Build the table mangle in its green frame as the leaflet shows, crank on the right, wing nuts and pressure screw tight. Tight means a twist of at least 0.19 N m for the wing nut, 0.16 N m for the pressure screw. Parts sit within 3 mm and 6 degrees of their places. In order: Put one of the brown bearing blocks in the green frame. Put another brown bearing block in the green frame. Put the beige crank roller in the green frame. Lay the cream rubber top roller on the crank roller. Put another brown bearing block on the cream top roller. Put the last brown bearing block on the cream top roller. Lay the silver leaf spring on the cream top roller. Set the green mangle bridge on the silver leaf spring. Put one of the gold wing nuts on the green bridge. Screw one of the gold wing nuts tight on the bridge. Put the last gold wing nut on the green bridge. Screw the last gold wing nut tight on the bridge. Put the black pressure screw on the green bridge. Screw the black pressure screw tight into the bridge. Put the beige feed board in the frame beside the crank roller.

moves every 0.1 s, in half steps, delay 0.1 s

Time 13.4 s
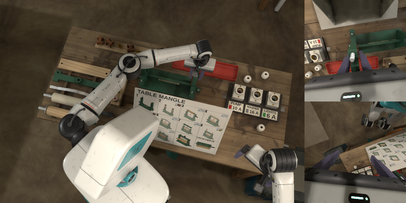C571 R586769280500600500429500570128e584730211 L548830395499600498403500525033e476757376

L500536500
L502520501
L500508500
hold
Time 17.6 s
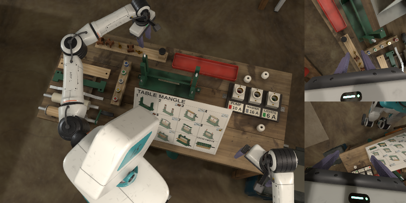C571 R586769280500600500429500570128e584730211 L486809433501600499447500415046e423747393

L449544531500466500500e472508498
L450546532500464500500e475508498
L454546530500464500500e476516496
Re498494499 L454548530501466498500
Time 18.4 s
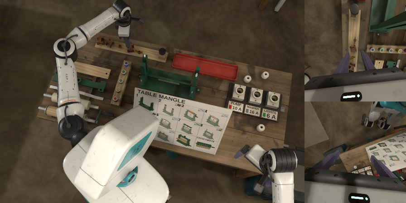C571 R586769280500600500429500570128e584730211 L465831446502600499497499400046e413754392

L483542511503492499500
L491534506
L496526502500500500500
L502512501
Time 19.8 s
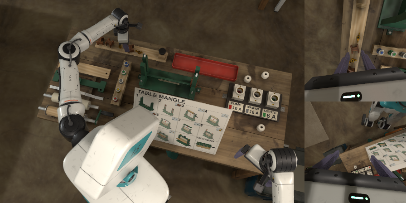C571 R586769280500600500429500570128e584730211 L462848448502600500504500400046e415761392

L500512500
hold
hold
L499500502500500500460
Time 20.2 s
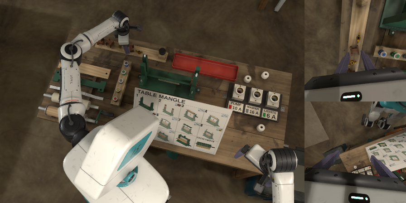C571 R586769280500600500429500570128e584730211 L462852448502600500504500400046e416763392

L499500502500500500460
L500500500500500500460
hold
hold
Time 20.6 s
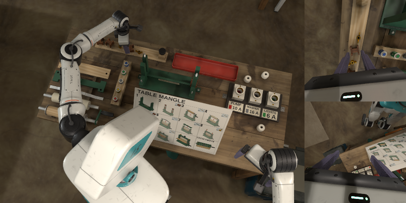C571 R586769280500600500429500570128e584730211 L462852448502600500504500400041e416763392

L500500500500500500467
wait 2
L500476500
L501448498500498500500
L504430491500488500500
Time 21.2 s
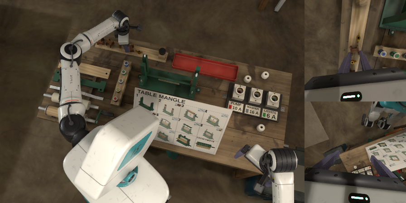C571 R586769280500600500429500570128e584730211 L462850448502600500504500400033e415762392

L509420482500476500500
L511416476499468502500
L513418473497466501500
L513424473497464501500
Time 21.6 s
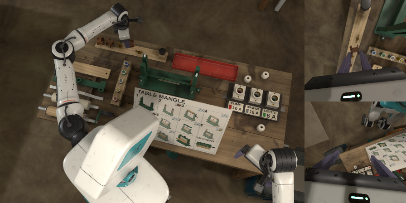C571 R586769280500600500429500570128e584730211 L464833445502600501520501402033e410755391

L516428472499464502500
L517432471500464500500
L518432466498464499500
L518434462498464499500
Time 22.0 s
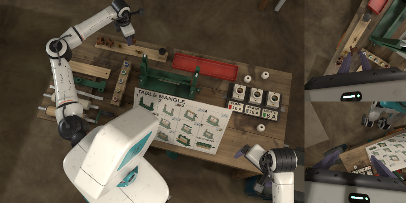C571 R586769280500600500429500570128e584730211 L467816439501600501546501411033e408750390

L522436459499464502500
L524440456499464502500
L526442453500464500500
L526448450498464499500e508472498
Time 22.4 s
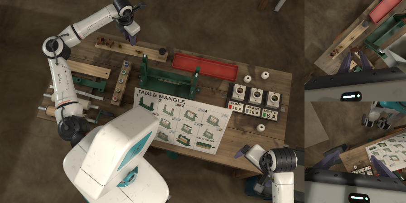C571 R586769280500600500429500570128e584730211 L472802430501600502569500427033e408746390

L526454446497464501500e507476497
L530462441499464502500e510484499
L534470438500464500500e516484501
L535486437498464499500
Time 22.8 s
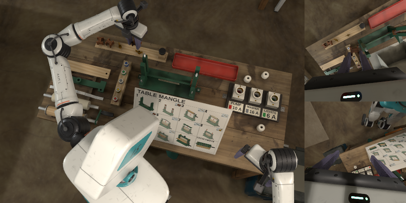C571 R586769280500600500429500570128e584730211 L478791417501600502586500449033e409741390

L532504437498466499500
L525524452500474500500
L515538469498484499500
L506536487498492499500
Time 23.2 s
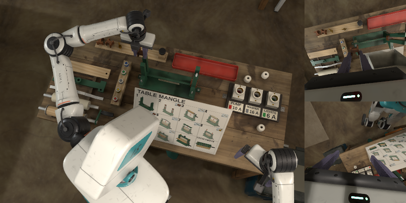C571 R586769280500600500429500570128e584730211 L485792405500600503596500472033e412740390

L502528497
L500514500
hold
hold
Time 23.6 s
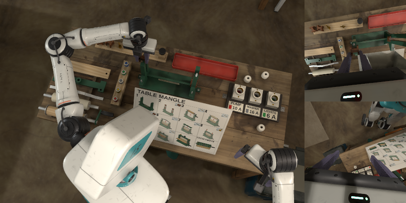C571 R586769280500600500429500570128e584730211 L485798403501600502597500475033e412742390

L501508503
L501516503499502502500
L501516503
L502512501
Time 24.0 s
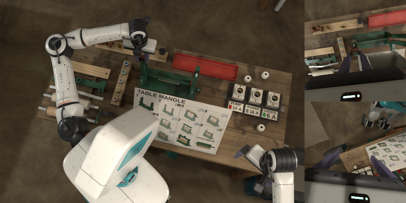C571 R586769280500600500429500570128e584730211 L485800403500600502597500474033e412743390

L500510500
L500510500
L500508500
hold
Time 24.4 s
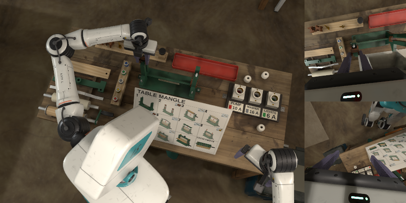C571 R586769280500600500429500570128e584730211 L486802403500600502597500474033e412743391

hold
hold
L500522500
L500546500
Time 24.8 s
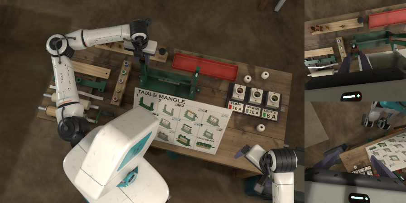C571 R586769280500600500429500570128e584730211 L486803403500600501597500474033e412744391

L502560501
L502564501
L502566501e499518502
L501566503e497512501
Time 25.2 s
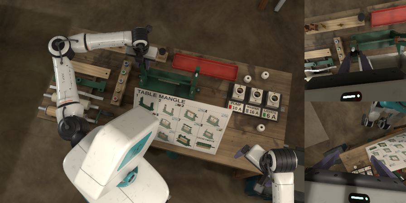C571 R586769280500600500429500570128e584730211 L486816403500600501597501475033e412748391

L501564503
L502564501
L501560503
L502552501498500499500
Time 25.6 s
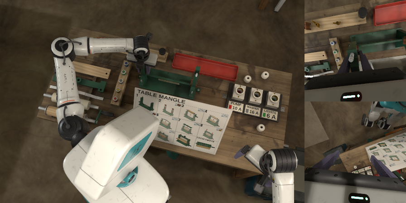C571 R586769280500600500429500570128e584730211 L486830403500600502597501474033e412751391

L502536501
L501522503
hold
hold
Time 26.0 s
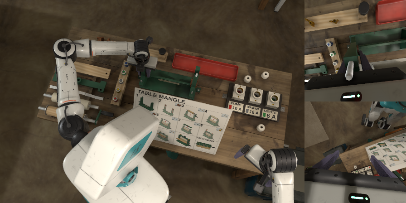C571 R586769280500600500429500570128e584730211 L486837403500600501597500474033e413754392

hold
L500500500
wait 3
L500500500500500500514
L500500500500500500510
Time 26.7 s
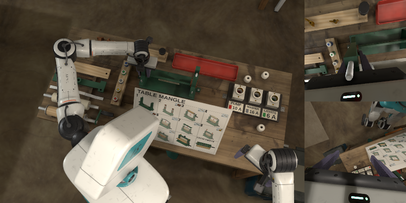C571 R586769280500600500429500570128e584730211 L486837403500600501597500474033e413754392

hold
hold
hold
hold
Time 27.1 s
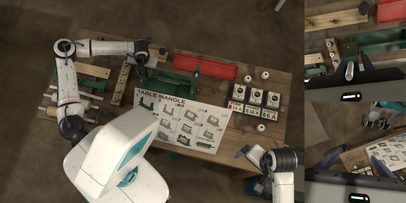C571 R586769280500600500429500570128e584730211 L486837403500600501597500474043e413754392

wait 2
L500478500
L499452502
L499428502
L501410498
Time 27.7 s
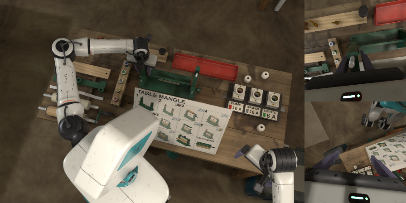C571 R586769280500600500429500570128e584730211 L485830403500600501597500474043e412753392

L501398498
L497396498
L481406492497508501500
L465420484494516501503e473472490
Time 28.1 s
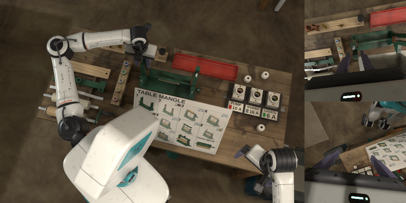C571 R586769280500600500429500570128e584730211 L485808403501600501596500473043e411747391

L446446474493524503500
L433470468492532502504
L427490466492534502500
L422502465491534503500
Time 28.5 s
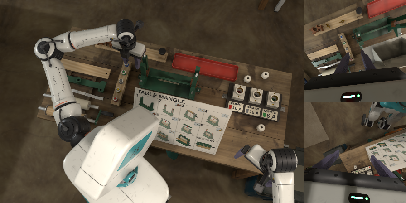C571 R586769280500600500429500570128e584730211 L472797397500600496589498454047e401744388

L423510464489534502500
L423516464488536499500
L425520465488536499500
L425524465490534501503
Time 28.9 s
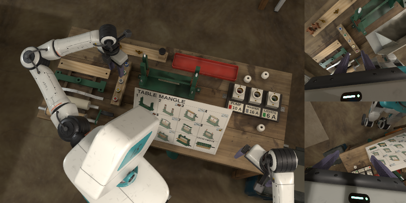C571 R586769280500600500429500570128e584730211 L455800389498599490573494432047e387749381

L427526466489534498500
L427528466489534498504
L428530464489534498500
L429532465489534498506e451530444
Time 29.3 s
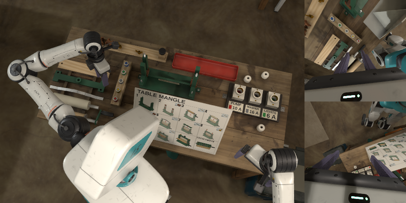C571 R586769280500600500429500570128e584730211 L439806381496598483553488416050e373755371

L428534467489534495500
L430536468489534495500
L431538466489534495500e461496436
L433540468489534495500e462478434
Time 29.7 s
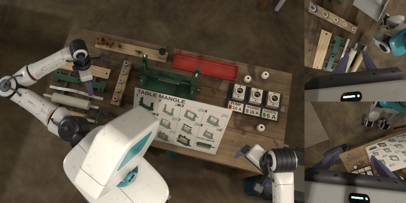C571 R586769280500600500429500570128e584730211 L423814374495597476529479407053e362761357

L432542469489534495500e466468435
L432542469490534493500e475458436
L434544469489534491500
L436546470489532491500
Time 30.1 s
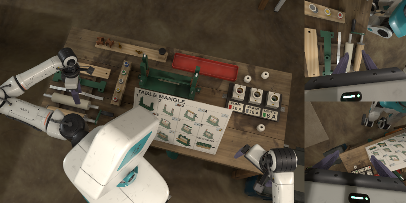C571 R586769280500600500429500570128e584730211 L408823367493595470503470405053e355754342

L438548471490530493500
L441548473492526494500
L456542480493520496500
L471534486497512498500e497500486
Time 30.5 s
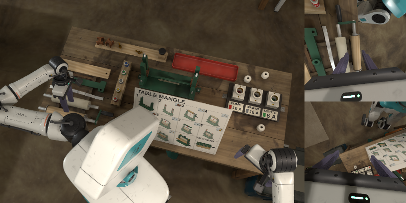C571 R586769280500600500429500570128e584730211 L394834360491593464481463409053e352751332

L484528492498506499500e497504491
L493522496
L499512497
hold
